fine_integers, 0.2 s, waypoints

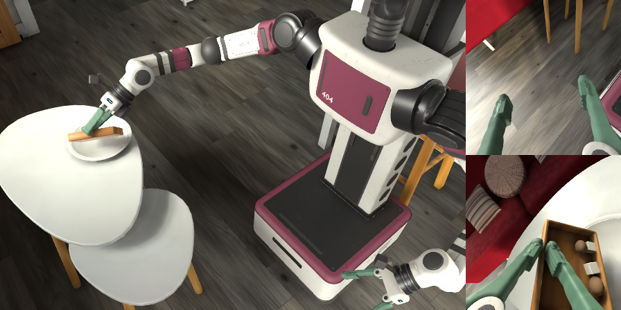R 573 -479 602, 86 -3 -51, -44 -53 -72, 5. L 284 269 428, 65 -43 -63, -58 -81 -5, 100. Camera 758 378 1392, -42 -51 -75, -78 63 1
57346,-47929,60165,-20822,11738,-12062,475,28359,26939,42757,25155,-8339,12244,10000

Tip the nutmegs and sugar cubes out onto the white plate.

57179,-49730,60165,-19135,12723,-12077,0,28341,26959,42667,25155,-8335,12249,10000
